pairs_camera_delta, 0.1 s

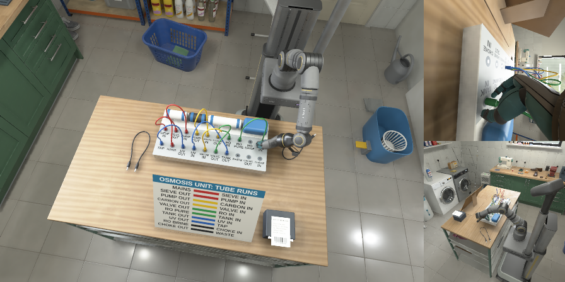R 243 7 1272, -22 -16 96, -94 29 -17, 19, tips 13 17 104, 13 61 105, 5 36 61. Base. Camera 1191, 2 -45 -89

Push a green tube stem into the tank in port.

position x=+3 y=+3 z=-12 rotation rx=-1.4 ry=+0.2 rz=-0.4 grip=-1 thumb thumb_x=+0 thumb_y=+1 thumb_z=+0 index index_x=+0 index_y=+0 index_z=+0 middle middle_x=+0 middle_y=+0 middle_z=+1 | base forward=+0 left=+0 turn_left=+0.0
